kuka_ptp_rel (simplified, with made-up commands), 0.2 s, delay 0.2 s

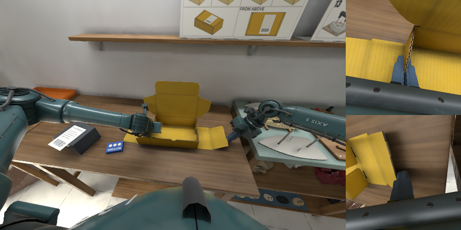R joints 83 55 -97 96 -74 63 -149, 466 -203 29, -3 42 -91, 5 -91 -42, 0. L joints 87 44 -113 117 -144 64 -89, 496 162 18, 61 -1 -79, -2 -100 0, 2. Torso joints 289. Base. Head 8 42. Camera 109 10 474, 74 10 -67, 14 -99 0

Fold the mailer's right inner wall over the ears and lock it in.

R: PTP_REL {A1 1.46, A2 -0.64, A3 0.85, A4 1.11, A5 -0.57, A6 0.24, A7 2.95}
R: GRIP(15.0)
L: PTP_REL {A1 -0.02, A2 0.02, A3 -0.01, A4 -0.03, A5 0.00, A6 -0.06, A7 -0.02}
L: GRIP(0.0)
